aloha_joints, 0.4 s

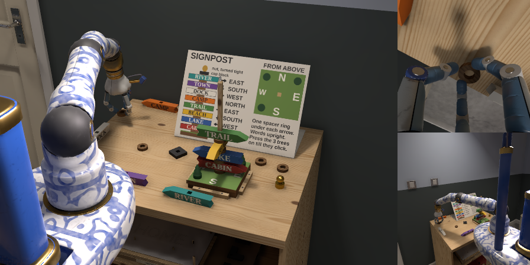R joints -25 77 -8 37 5 57 -156, 699 249 808, 17 0 -99, -98 4 -17, 28, tips 0 -18 143, 22 9 145, -23 9 145. Torso joints 558. Base. Camera -708 -616 1666, 80 32 -51, 37 -93 -2
[-0.443, 1.351, -0.148, 0.650, 0.088, 0.988, -2.725, 0.20, 0.000, -0.018, 0.143, 0.022, 0.009, 0.145, -0.023, 0.009, 0.145, 0.558, 0.000, 0.000, 0.000]

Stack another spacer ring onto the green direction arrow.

[-0.456, 1.048, -0.259, 0.981, 0.199, 1.024, -2.414, 0.09, 0.000, -0.018, 0.143, 0.013, 0.007, 0.142, -0.013, 0.007, 0.142, 0.558, 0.000, 0.000, 0.000]
